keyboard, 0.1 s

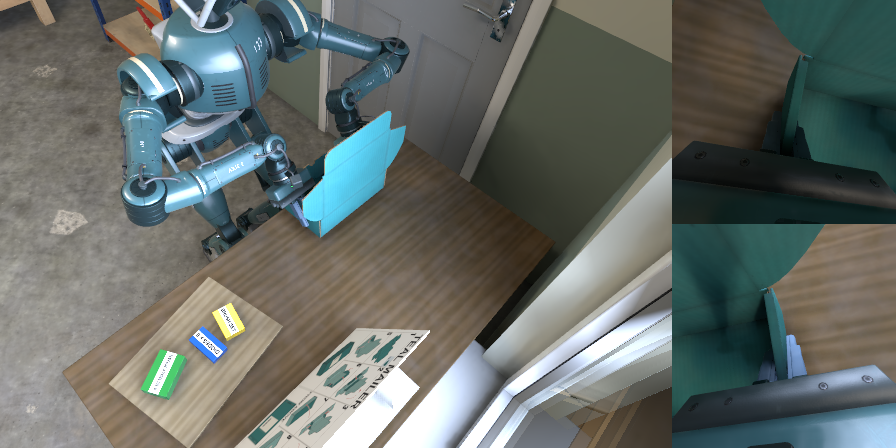R -24 955 666, 43 80 -42, -70 0 -72, 9. L 138 957 838, 41 82 -41, -71 0 -71, 9. Base. Camera 986, 4 82 57, 100 -5 0

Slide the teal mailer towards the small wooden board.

R> x9 L> x9 B 5 -15 0.0
